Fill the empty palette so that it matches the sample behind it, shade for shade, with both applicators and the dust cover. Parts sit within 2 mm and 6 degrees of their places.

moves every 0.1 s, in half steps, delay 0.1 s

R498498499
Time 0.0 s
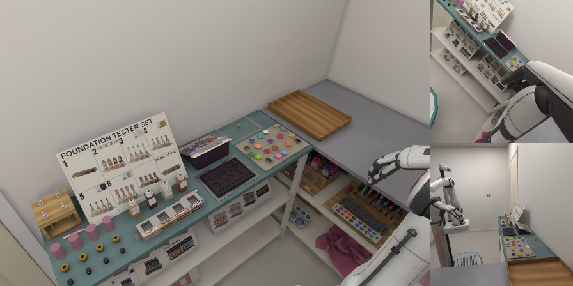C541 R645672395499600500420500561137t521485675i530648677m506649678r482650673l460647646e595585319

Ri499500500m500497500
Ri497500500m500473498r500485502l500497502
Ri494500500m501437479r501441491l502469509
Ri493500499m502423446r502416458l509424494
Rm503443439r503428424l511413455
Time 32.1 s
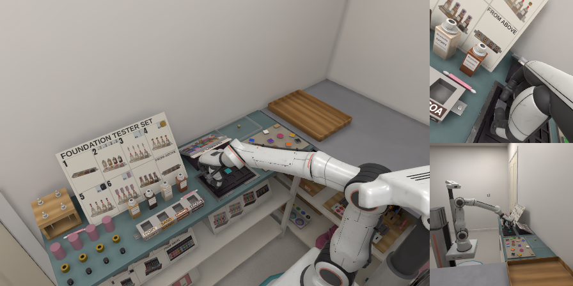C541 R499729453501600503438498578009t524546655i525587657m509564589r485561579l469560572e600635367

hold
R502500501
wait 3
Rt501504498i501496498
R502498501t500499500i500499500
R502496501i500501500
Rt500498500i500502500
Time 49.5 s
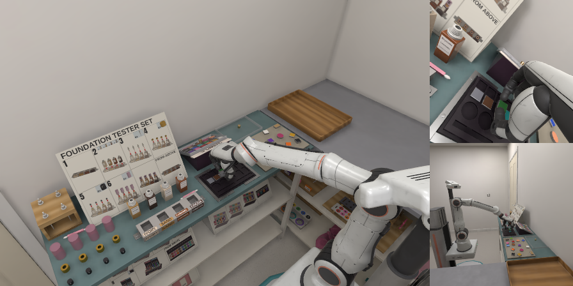C541 R511726463502599513438491578008t524546655i525587657m509564589r485560580l469559572e605635363

hold
hold
R503502499
R504506497
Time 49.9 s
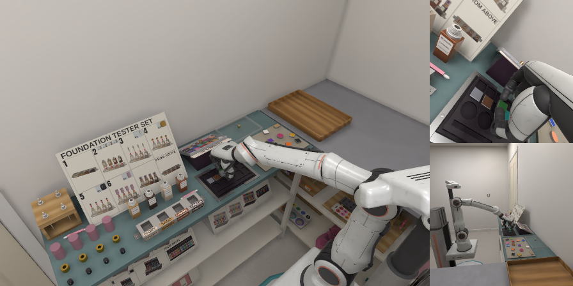C541 R511726463502599513438491578008t524546655i525587657m509564589r485560580l469559572e605635363

R502508496503500499500
R501508498
R500506500500500500500
R501502498
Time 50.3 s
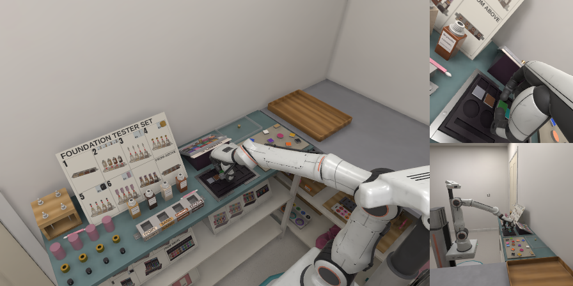C541 R511728462502599514438490578008t524546655i525587657m509564589r485560580l469559572e605635363

R502500496
R501498494
R501500498496500500500
R502502501488500501500
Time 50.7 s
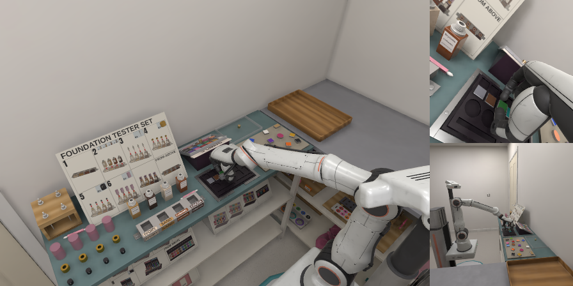C541 R511728462502599514438491578008t524546654i525587657m509564589r485560580l469559572e605635363

R502504505483500503500
R502504505485500504500
R503504504490500502500
hold
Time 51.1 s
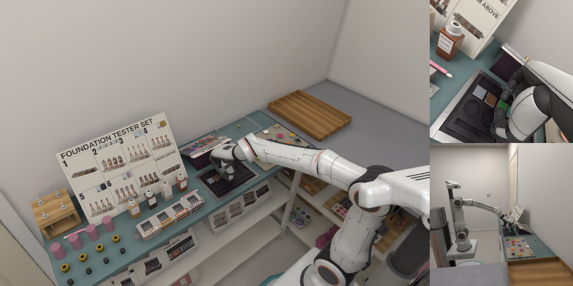C541 R511729462501600503439498579008t524546654i525587657m509564589r485560580l469559572e603635365

hold
hold
Rt501504499i501496499
Rt500501500i500499500
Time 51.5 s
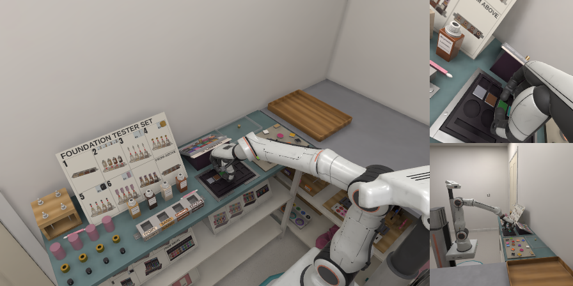C541 R511729462501600502439499579008t524546655i525587657m509564589r485560580l469559572e603635366

Rt500499500i500501500
Rt500498500i500502500
Rt500497500i500503500
Rt500498500m500499505r500498503l500499502
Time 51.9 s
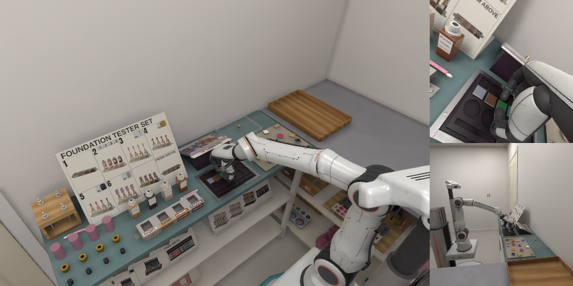C541 R511729462501600502439499579011t524544655i525589657m509564589r485560580l469559572e603635366

Rm500498510r500497509l500499505
Rm500498512r500500507l500498505
R507488504m500499510r500499504l501498507
R517470511500496500500m499500507r500500503l501498506
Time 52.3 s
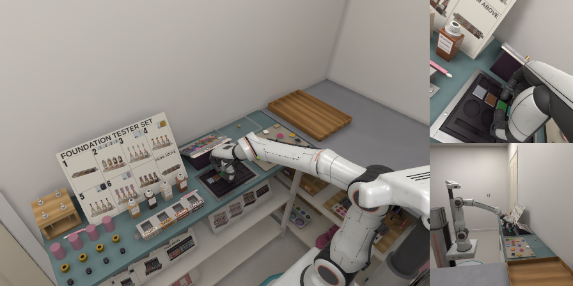C541 R511729462501600502438499579012t524543655i525590657m509561600r486559587l469557577e603635366

R538462527500494500500r500500503l501500504
R560466545500490500500r500500503l501500502
R575476557497486501500i499500499r500500503l501500502
R579484561497486501500r500500503
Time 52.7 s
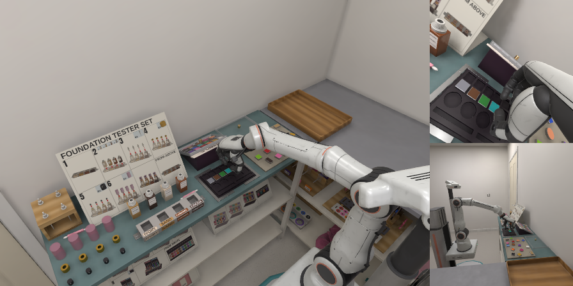C541 R522722471500600502433499574012t524543655i525590657m508561605r486558591l470556583e604635365

R581492562500486500500r500500503
R583496563501486498500r500499502l500499501
R583498563501484498500
R579498566500484500500
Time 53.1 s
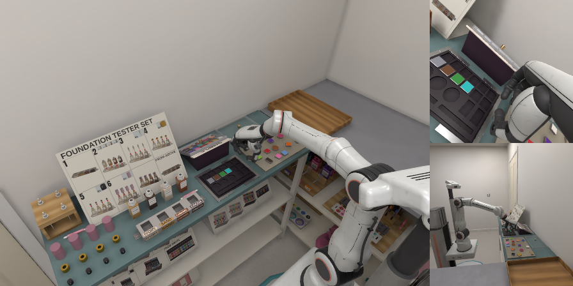C541 R540720485500600502425499566012t524543655i525590656m508561605r486557594l469555585e602635371

R575500570498482499500
R568502575499478497500
R548502579499474497500
R522500582498470499500
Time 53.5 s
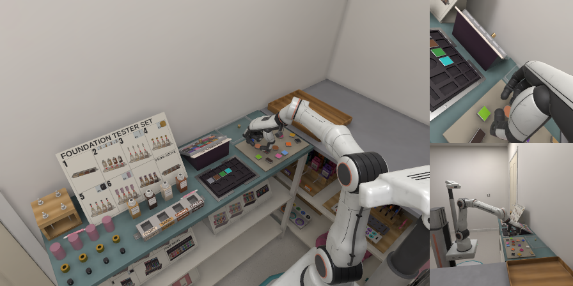C541 R552720499500600501416499554012t524543655i525590656m508561605r486557594l469555585e601637382

R493504579498468499500
R468508571498468499500
R461516557500472500500
R470526534500482500500
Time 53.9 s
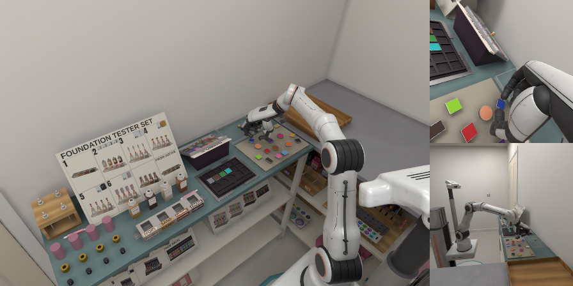C541 R549722517500600498405500530012t524543655i525590656m508561605r486557594l469555585e598649411

R484524514502492501500
R494512504
R500498500502500501500
R501496498
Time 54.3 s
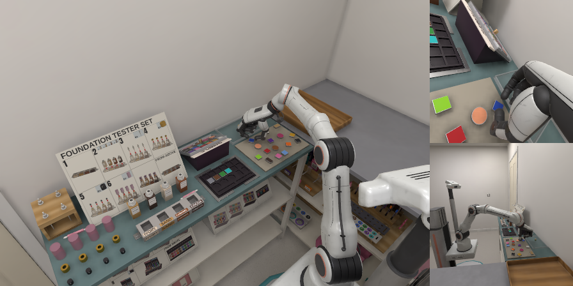C541 R546726519500600499403500526012t524543655i525590656m508561605r486557594l469555585e597652415

hold
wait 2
R497498496
hold
hold
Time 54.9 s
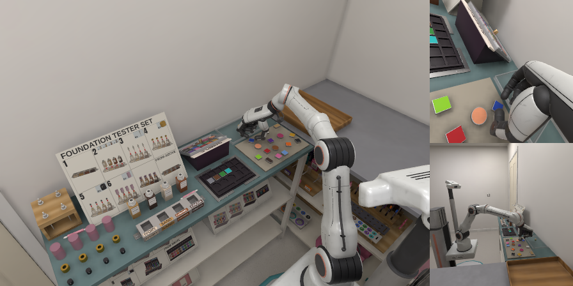C541 R546726519500600499404500526012t524543655i525590656m508561605r486557594l469555585e596652415

hold
R502504496
R502510496
R499512497
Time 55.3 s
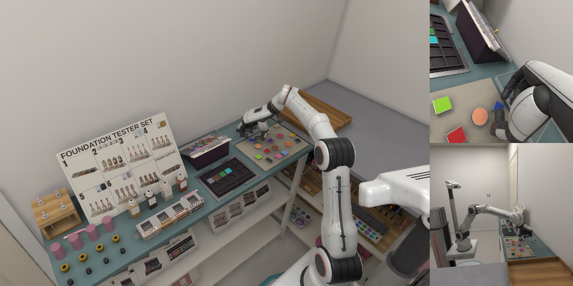C541 R546727519500600499404500526012t524543655i525590656m508561605r486557594l469555585e596651415

R499512497
hold
hold
hold
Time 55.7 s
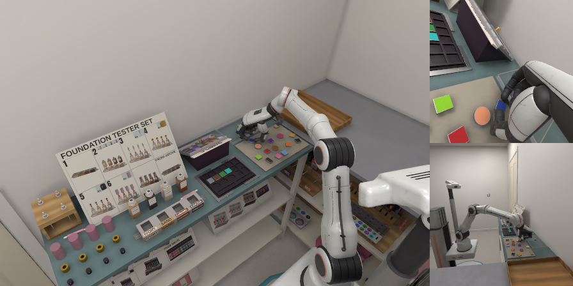C541 R546729519500600499404500526012t524543655i525590656m508561605r486557594l469555585e596652415

R501498498t500505500i500495500
hold
Ri501495500
Rt500498500i500499500
Rt501501498i501497498m500501500r500500499l501501499
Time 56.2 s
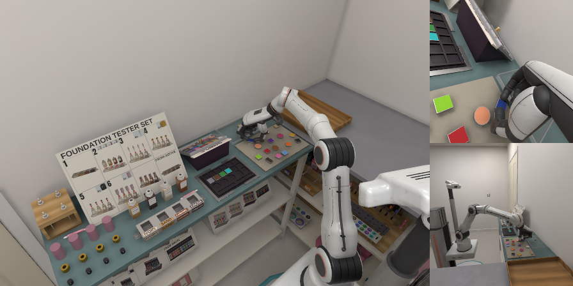C541 R546729519500600499404500526007t524546655i525588657m508561605r486557594l469555585e596652415

Rt501504497i501494497m500500496r500500496l501501496
Rt501507497i501492496m500500495
Ri501492497r500500496l501501496
R502486496501502498500m500500496r500500496l501501496
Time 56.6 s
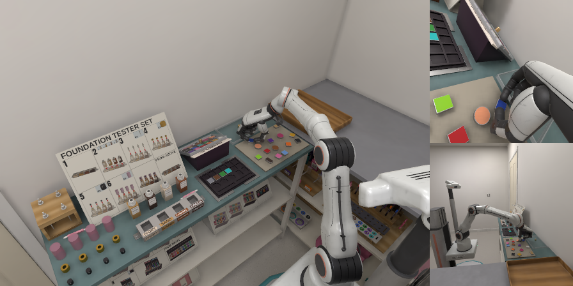C541 R546729519500600499404500526008t525546654i525587656m509561601r486557590l470556582e596652415

R506464492503504499500m500500496r500501496
R516450477504510502500m500500496r500501496l500501497
R534452454505522503500m500500496r500501496l500501497
R539468439505530503500m501500496r500501496l500501497
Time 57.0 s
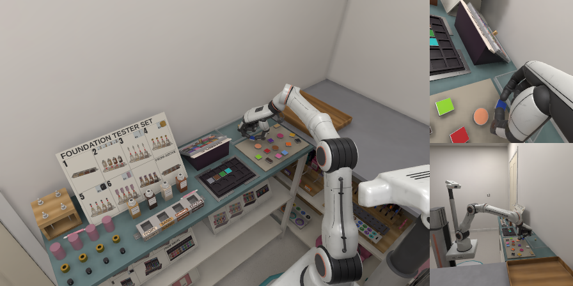C541 R549722516499600501405499532007t525545654i525586657m509561596r486558585l470557577e599645405

R534484430507532504500m501500496r500501496l500501497
R509496427506530501500m500501496l500501497
R481498421507530499500r499502498
R455498420507530499500
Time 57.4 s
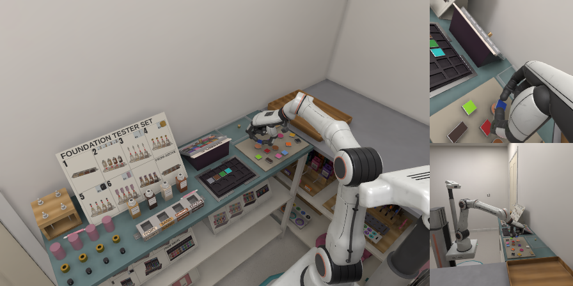C541 R553719501498600506416495554008t525545654i525586657m509562591r486559581l469559573e602637380

R437498425507526499500t500508497m500502499r499502498
R427498431505522498500
R424500436504520500500
R426504442504518500500
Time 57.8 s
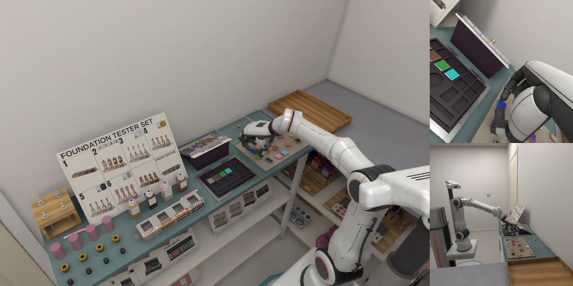C541 R540719485501599511428492569009t525545655i525587657m509564589r485560580l469559572e604635364

R431510446502516501500
R439516452502514501500
R456526467502508501500
R474530481501504503500
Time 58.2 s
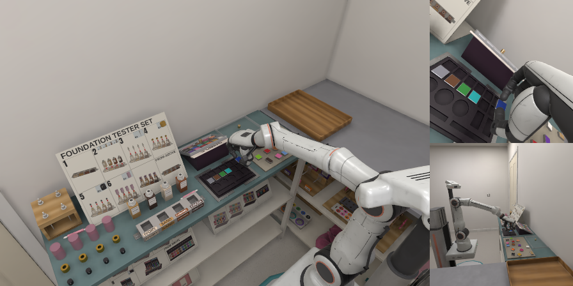C541 R526722475503599514437491577009t524545655i525587657m509564589r485560579l469559572e606635361

R489520490
hold
hold
hold
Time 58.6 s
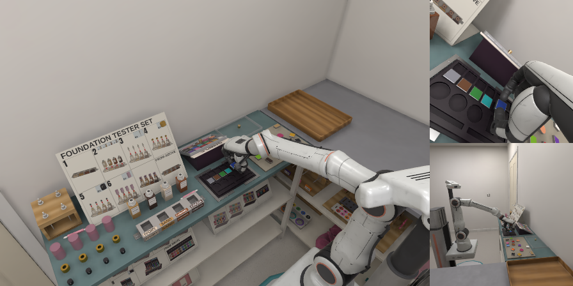C541 R524726473502599514438490578009t524545655i525587657m509564589r485560579l469559572e606635362

R500500500500502500500
hold
R501502498
R503504499500502500500
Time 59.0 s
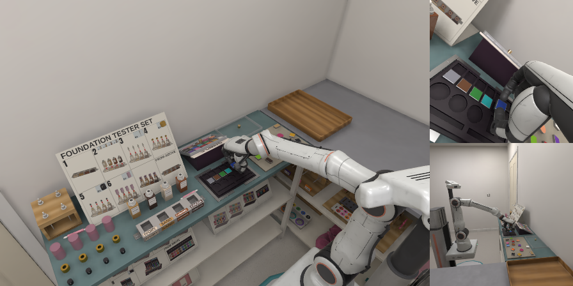C541 R524726473502599514438490578009t524545655i525587657m509564589r485560579l469559572e606635362

R503508499
R501508498500502500500
R501506498
R500502496
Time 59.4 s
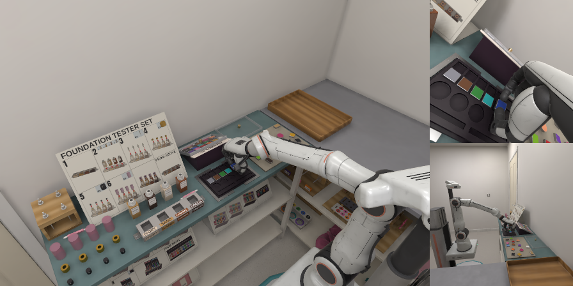C541 R524728473502599514440490579009t524545655i525587657m509564589r485560579l469559572e606635362

R501500494
hold
R501500498496500500500
R502502501487500500500
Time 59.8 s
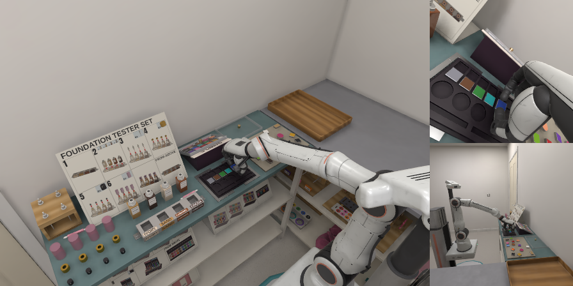C541 R524728472502599514440490579009t524546655i525587657m509564589r485560579l469559572e606635362

R503504504483500503500
R503506504485500504500
R501504503490500502500
hold
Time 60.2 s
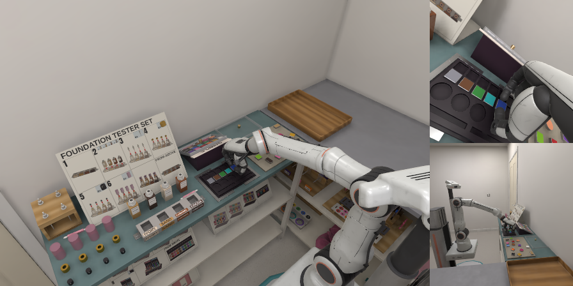C541 R524729472501600504440498580009t524546654i525587657m509564589r485560579l469559572e604635365

hold
hold
hold
R503500499
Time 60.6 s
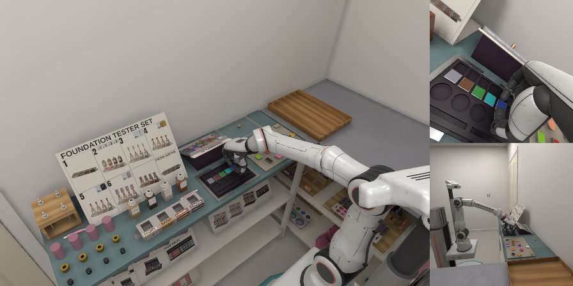C541 R524729472501600502440499580009t524546655i525587657m509564589r485560579l469559572e603635366

hold
R502500501
hold
hold
hold
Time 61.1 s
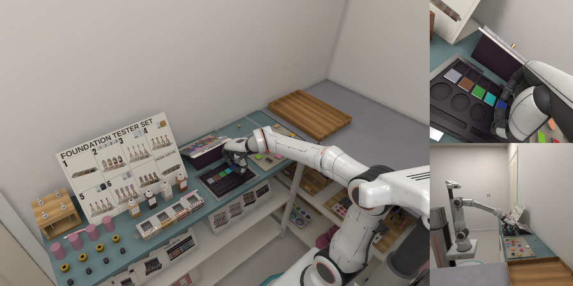C541 R524729472501600502440499580009t524546655i525587657m509564589r485560579l469559572e603635366

Rt500504499i500496498
R503498499t500500499i500499500
Rt500499500i500501500
Rt500498500i500502500
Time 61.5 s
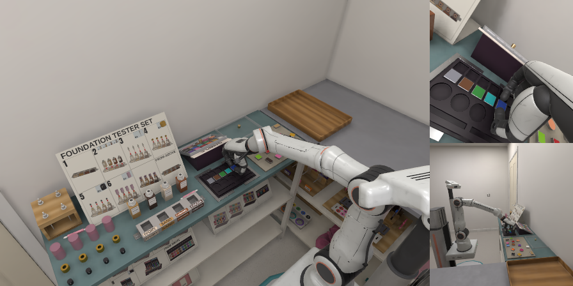C541 R524729472501600502440499580009t524546654i525587657m509564589r485560579l469559572e603635366

R500498500t500497500i500503500
Rt500498500i500503500m500499505r500499502l501498503
Rm500498510r500499505l501496504
Rm500497511r501496507l501497507
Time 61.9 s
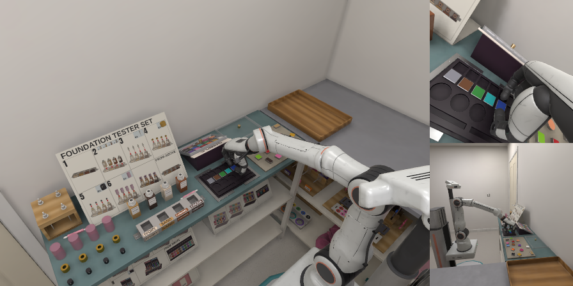C541 R524729472501600502440499580013t524543654i525590657m509564590r485560580l469559573e603635366

R509488504500496500500m500499510r500498508
R523470511500490500500m500500506r500500506
R540464522500484500500m500501504r500500506l501500502
R556470532500478500500r500500503l501500502
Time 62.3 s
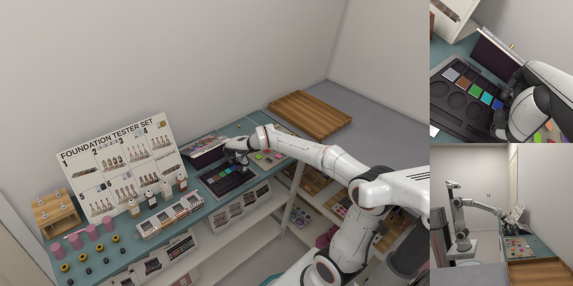C541 R526726473501600502437499578012t524543654i525591657m509562603r486557589l469556580e603635365

R565478536498474499500r500500503l500500502
R573484542498470499500m500500501r500500502l500500503
R578490545497466501500
R582494547497464501500l501500502
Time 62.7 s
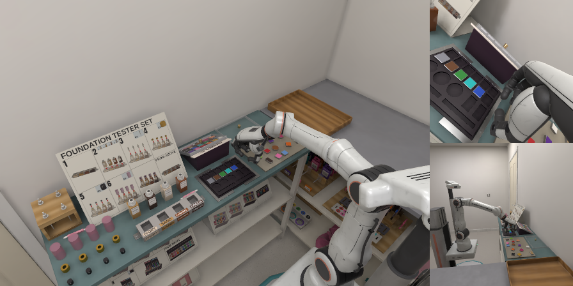C541 R541721482500600502421499561012t524543654i525591657m509562605r486557593l469555583e602635371

R585496548498464499500
R585500548499464497500
R585502550498464499500
R586502551496464498500
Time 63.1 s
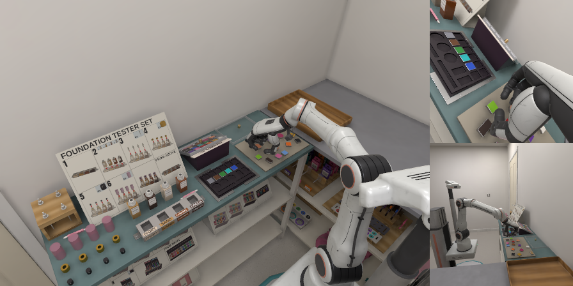C541 R557720492499600502408498540012t524543654i525591657m509562605r486557594l470555584e602637381

R585502548497464496500
R584504546497464496500
R584504548497464496500
R584506548497464496500
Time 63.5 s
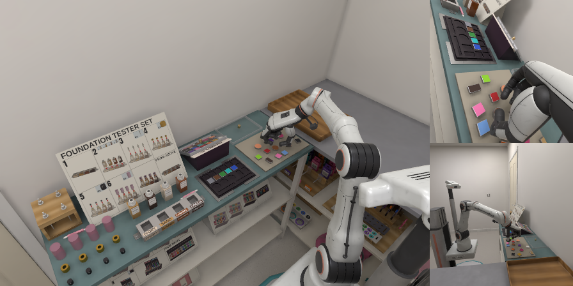C541 R575720503499600501401498513012t524543654i525591657m509562605r486557594l470555584e606643401

R585506548497462496500
R580510546495464496500
R575514541495468496500
R563520535497474496500
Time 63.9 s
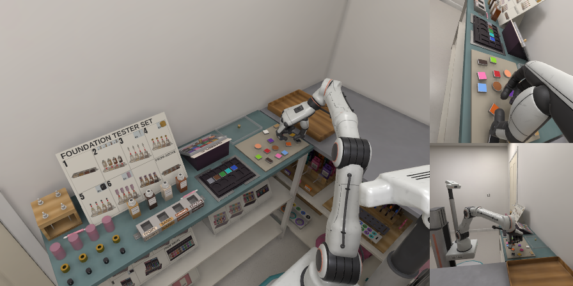C541 R593721514499600501401499485012t524543654i525591657m509562605r486557594l470555584e612656421

R549524526497480496500
R529520514497488496500
R509510504
hold
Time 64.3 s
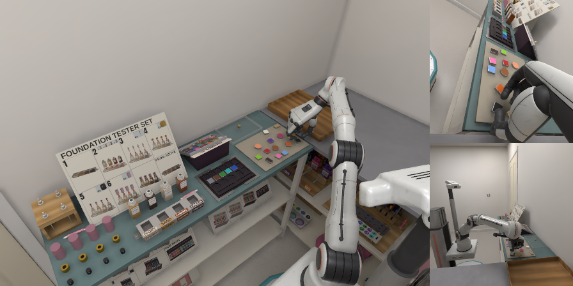C541 R604725520498600500405498470012t524543654i525591657m509562605r486557594l470555584e617671434

hold
hold
hold
hold
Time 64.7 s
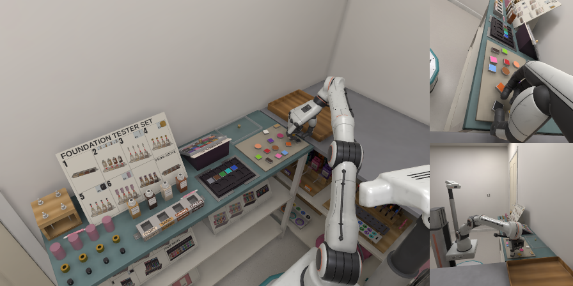C541 R604725520500600499405499470012t524543654i525591657m509562605r486557594l470555584e617672435

R500498496501498498500
hold
R500496496500500500500
hold
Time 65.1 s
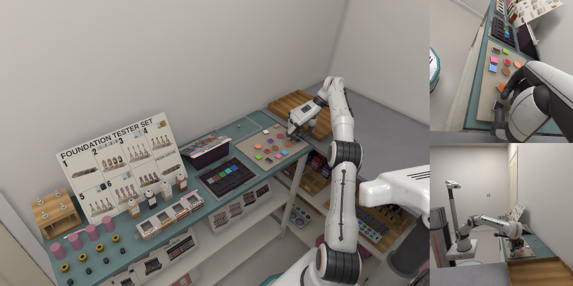C541 R604725520500600499405500469012t524543654i525591657m509562605r486557594l470555584e617671434

R499498497
hold
R499506497
R499510497
R497512496
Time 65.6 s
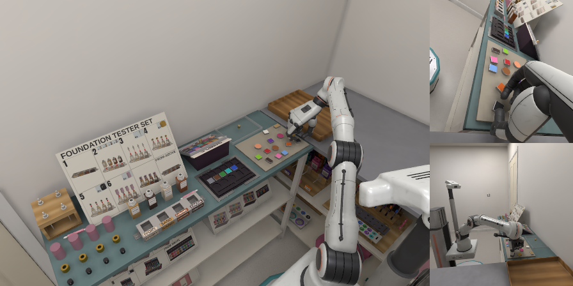C541 R604726520500600499405500470012t524543654i525591657m509562605r486557594l470555584e617671434

R497510496
R499506497
hold
hold
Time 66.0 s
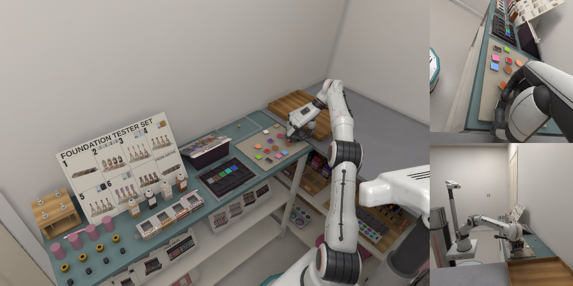C541 R603729520500600499405500470012t524543654i525591657m509562605r486557594l470555584e616671434

Rt500503500i500496499
Rt500505500i500494499
hold
Rt500503500i500495500
Rt500500499i500498499
Rt501503498i501496498m500500496r500500496l500501498
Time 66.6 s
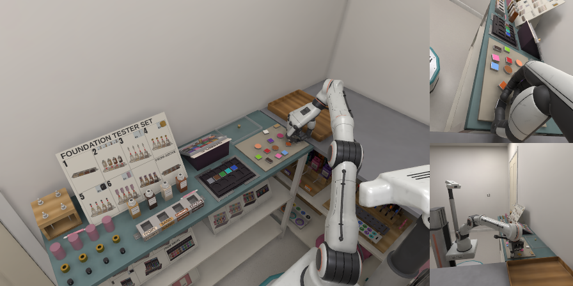C541 R603729520500600499405500470007t524546655i525587657m509562605r486557594l470555584e617671434

Rt501506497i501493496m500499495l501500496
Rr500500496l501501496
R497492496t501508497i501492497m500500495r500500496l501501496
R486474488502506501500m500500495r500500496l501501496
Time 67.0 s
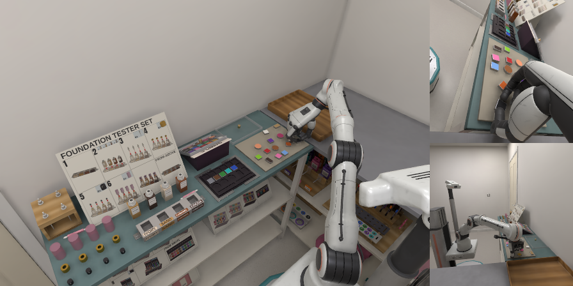C541 R603729520500600499405500470007t524545655i525586657m509561601r486557590l470556581e617671434

R469458481502514501500r500500496
R451458469501524503500m500500496r500501496l500501497
R436468462503530504500m500500496r499501496l500501497
R430476457505534504500
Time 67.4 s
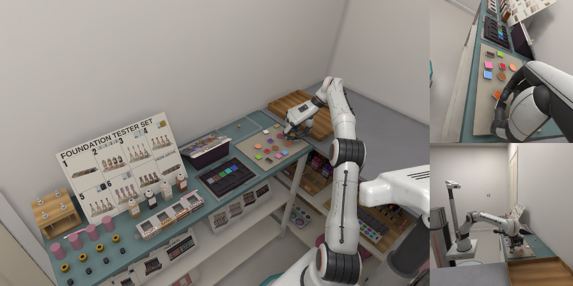C541 R597722516499600499402499480007t525545655i525586657m509561595r487557585l470557577e614662427

R424482454505536504500m500501496r499501497l500501497
R424488451505536504500
R423492453507536504500
R423494453507538504500m500502498r500502498l500501499
